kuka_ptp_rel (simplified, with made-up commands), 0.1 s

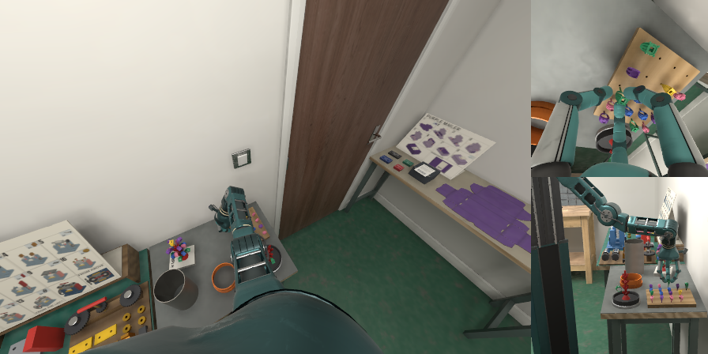R joints -36 37 47 32 -90 78, 447 318 68, 10 -9 -99, 72 -68 14, 19, tips 0 -21 152, 14 8 153, -14 8 153. Torso joints 835. Base. Head 20 47. Camera 105 28 880, 64 23 -73, 34 -94 0

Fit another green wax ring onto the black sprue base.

PTP_REL {A1 0.07, A2 -0.60, A3 1.98, A4 -0.42, A5 -1.75, A6 -1.67}
GRIP(4.1)
